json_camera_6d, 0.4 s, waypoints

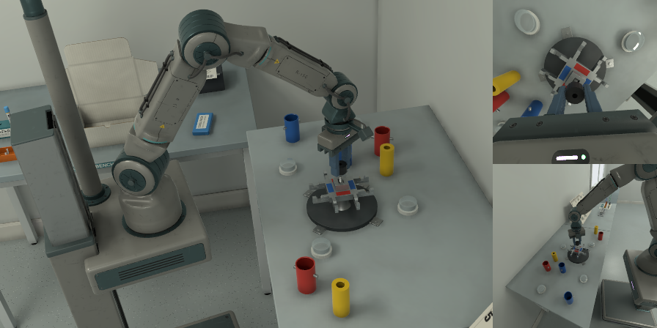R 236 8 1613, 11 79 60, -73 48 -50, 31. Base. Camera 1976, -11 -80 -60
{"arm": {"position": [0.236, 0.008, 1.613], "rotation": [0.679, 0.383, -0.626, -0.726, 0.475, -0.497], "gripper": 0.031}, "base": [0.000, 0.000, 0.000]}

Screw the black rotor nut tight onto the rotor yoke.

{"arm": {"position": [0.236, 0.012, 1.617], "rotation": [0.677, 0.369, -0.637, -0.727, 0.469, -0.501], "gripper": 0.000}, "base": [0.000, 0.000, 0.000]}
